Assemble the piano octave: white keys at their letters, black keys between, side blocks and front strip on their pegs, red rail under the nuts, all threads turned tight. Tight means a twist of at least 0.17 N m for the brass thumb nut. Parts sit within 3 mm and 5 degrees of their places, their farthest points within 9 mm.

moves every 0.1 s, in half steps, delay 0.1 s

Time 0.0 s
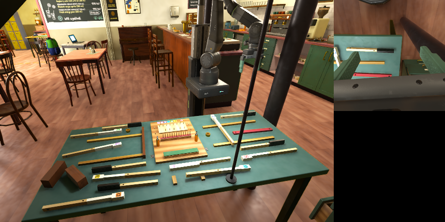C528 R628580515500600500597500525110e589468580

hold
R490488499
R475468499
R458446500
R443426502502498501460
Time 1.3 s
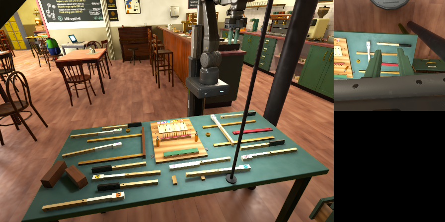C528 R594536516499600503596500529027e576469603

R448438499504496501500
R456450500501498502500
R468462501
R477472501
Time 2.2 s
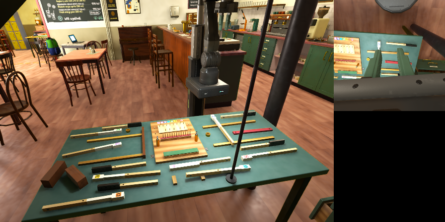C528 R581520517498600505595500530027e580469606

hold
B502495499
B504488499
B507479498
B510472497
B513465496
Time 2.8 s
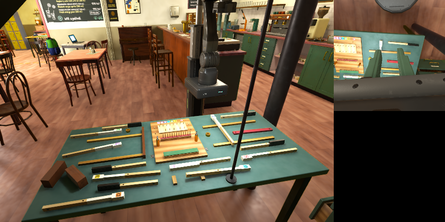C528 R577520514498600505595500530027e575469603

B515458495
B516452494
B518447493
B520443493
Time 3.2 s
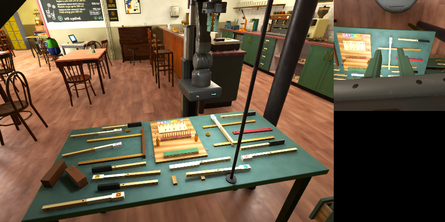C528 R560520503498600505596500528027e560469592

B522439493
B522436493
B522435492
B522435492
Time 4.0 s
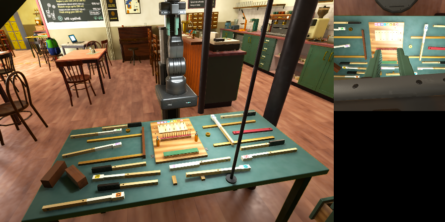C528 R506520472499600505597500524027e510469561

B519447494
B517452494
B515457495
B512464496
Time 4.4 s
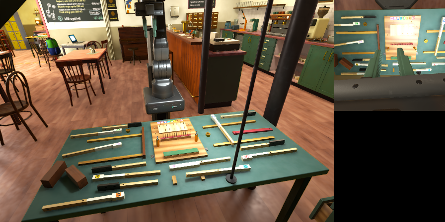C528 R484520461499600505597500522027e488469549

B510471497
B508478497
B505486498
hold
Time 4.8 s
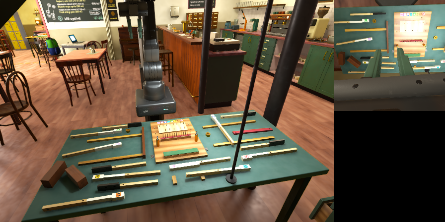C528 R468520453499600505598500521027e476469542

hold
hold
hold
hold
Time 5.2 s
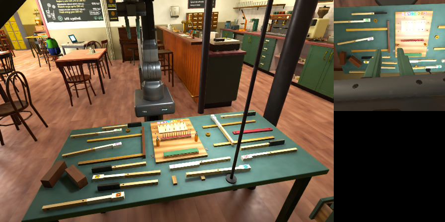C528 R468520453499600505598500521027e475469541

R500504500
R500514500e500514500
R500530500e500532500
R500544500e500542500
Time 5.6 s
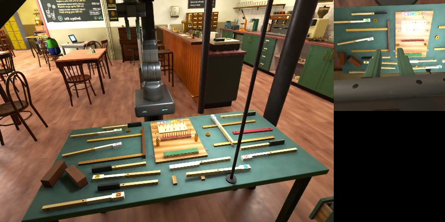C528 R467522453499600505598500521027e475470541

R501552498e500542500
R501548498e500542500
R500542500e500542500
R502538501e500542500
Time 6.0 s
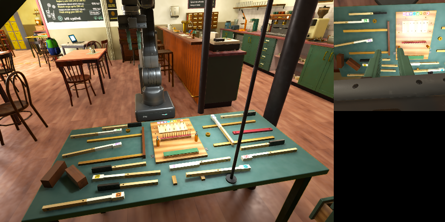C528 R467532452499600505598500521027e475480541

R502538501e500542500
R500532500e500542500
R500518500e500528500
R500504500
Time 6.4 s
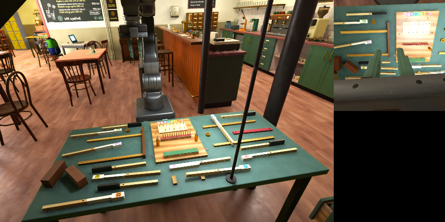C528 R467541453499600505598500521027e475489541

hold
hold
hold
R516508494
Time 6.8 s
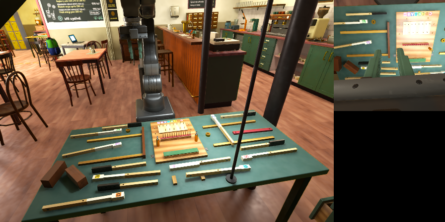C528 R467541453499600505598500521027e475490541

R535518487
R558532480500494500500
R579542473500490500497
R595548468500486500500
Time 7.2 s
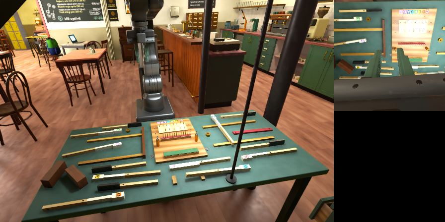C528 R477546449498600505597501524027e473490539

R604554464499480498500
R609556463499474498500
R611556464499470498500
R611556464499468498500
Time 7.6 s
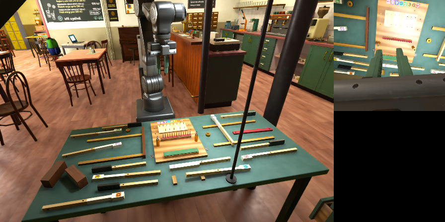C528 R499558442497600504592501539024e473488528

R609556463499464498500
R607556463499462498500
R609556463499464498500
R609556463499464498500
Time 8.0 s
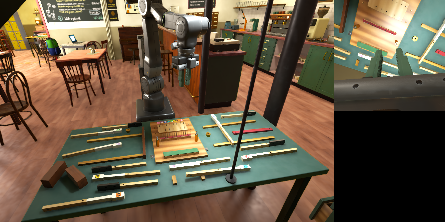C528 R523570433497600503578501562024e482488513

R609556463499462498500
R607554463499462498500
R607554463499464496500
R607556463499464496500
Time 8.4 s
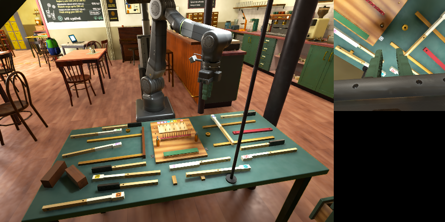C528 R547582425497600502558500581024e498492498

R609556463499462498500
R609554463499462498500
R607554463499462498500
R607554463499464498500
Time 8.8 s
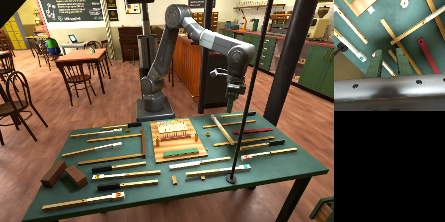C528 R571595417497600501534500594024e516502486

R607556463499464496500
R607554463499464496500
R605554462499464498500
R604556464499468498500
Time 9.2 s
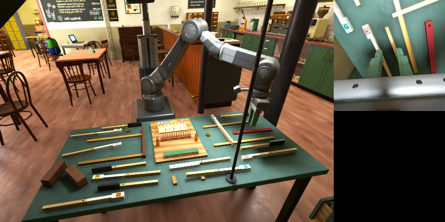C528 R595607409498600501507499600024e535517475

R598558466499474498500
R584558471499480498500
R568556476499484498500
R544554484499490498500
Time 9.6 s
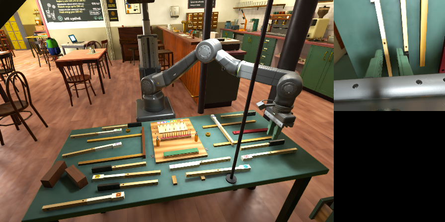C528 R614619403499600500490500600024e551538468

R524550490501492498500
R507538496
R501526498
R498510501
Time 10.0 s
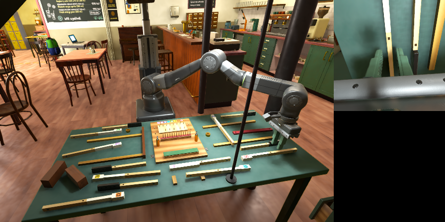C528 R620630400499600501484499599024e557550464

R498502501
hold
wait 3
R497496503
R497494503
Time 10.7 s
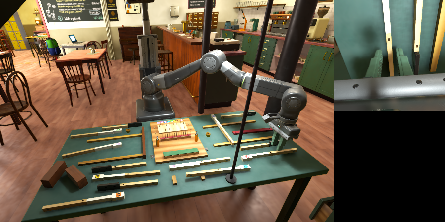C528 R620632400500600500484499599024e557550464

hold
R498498501
hold
R498502501
R496518501
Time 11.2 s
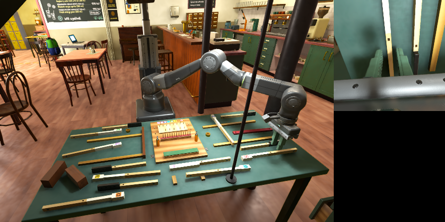C528 R620631400500600500484499599024e557550464

R496536501
R498540501
R498532501
R498522501
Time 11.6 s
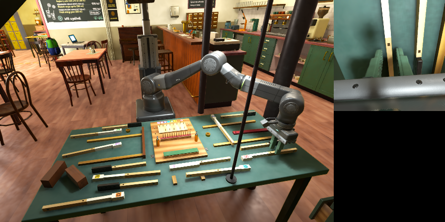C528 R620638400499600501484499599024e558552464

R498514501
hold
hold
R498498501498500499476
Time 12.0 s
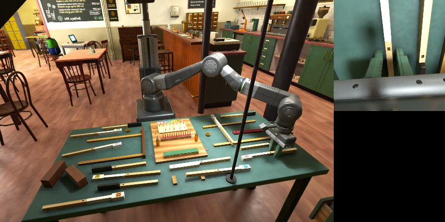C528 R620642400499600501484499599024e558554463

hold
hold
hold
hold
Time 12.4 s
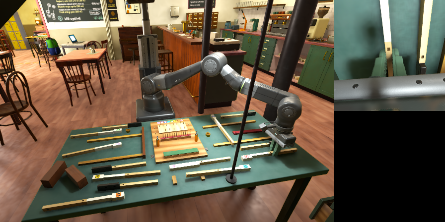C528 R620642400500600500484500599009e558553463

hold
R498478501
R497456503
R495428503501504498500
R486412506501512498500
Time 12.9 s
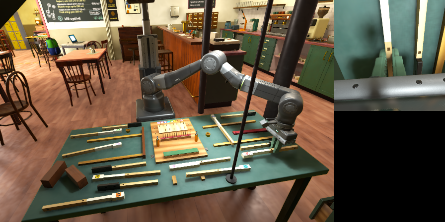C528 R620636401500600500484500599009e558551464

R452416515500526500500
R419434526500538500500
R404458530501546498500
R401482531501550498500
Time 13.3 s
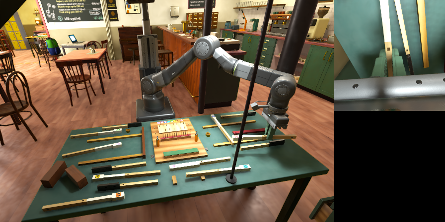C528 R607620404501600500507500600009e549534468

R401496531500554500500
R401498531500554500500
R401496531500554500500
R401496531500554500500
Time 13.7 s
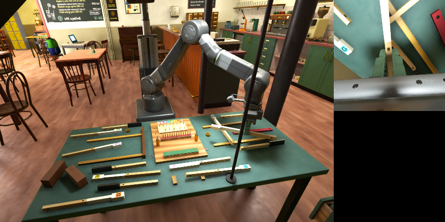C528 R586619411502600499546500589009e535517474

R402498529500554500500
R401498531500554500500
R399498531498554499500
R399498531498552499500
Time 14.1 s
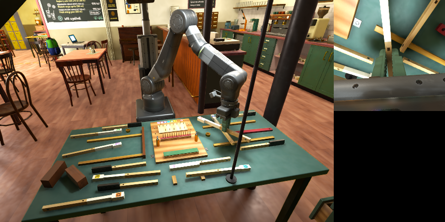C528 R567619417502600498575500566009e522507479

R399498531500552500500
R401500531500550500500
R406506528498540501500
R415512525499530502500
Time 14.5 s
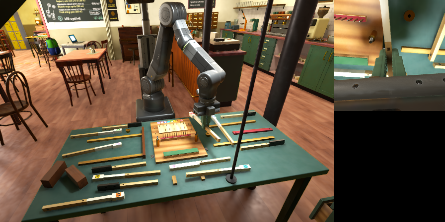C528 R543619424501600496596500528009e510499486

R436520520500518500500
R454524515500510500500
R472524509
R486520504500502500500
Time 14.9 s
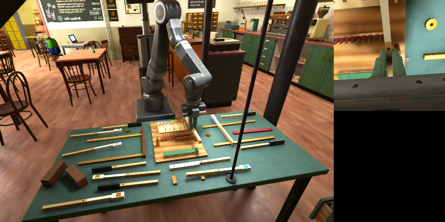C528 R530624428501600496599500516009e504497487

R495512503
hold
hold
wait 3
R500498500
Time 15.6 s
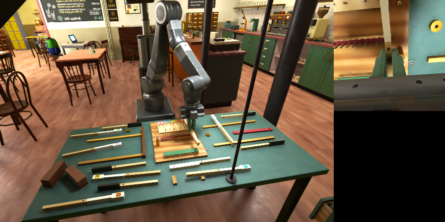C528 R529626428501600496599500516009e505497486

hold
R500500500
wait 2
R498502501
R498508501
R498512501
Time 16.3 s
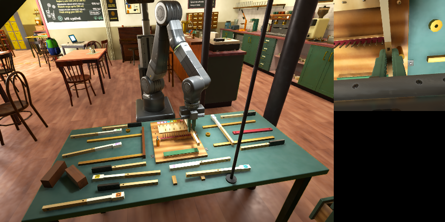C528 R529626428501600496599500516009e505498486

R499514502
R499518502
R499520502
R499518502504500501500
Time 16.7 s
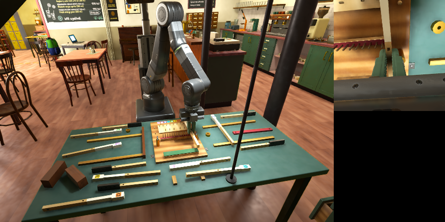C528 R529630428501600496599500516009e507499484

R500518500508500502500
R500512500
R500502500502500499500
R499498502
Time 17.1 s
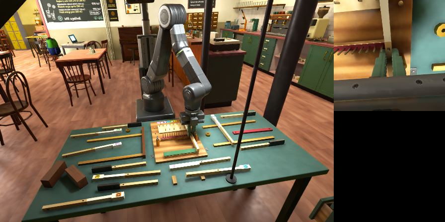C528 R529634428499600500599501516009e509501480

R499498502500500500500
hold
R499498502500500500510
R499498502500500500504
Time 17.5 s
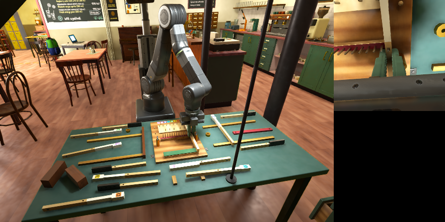C528 R529634428500600500599500516009e509501480

hold
hold
hold
R498500499
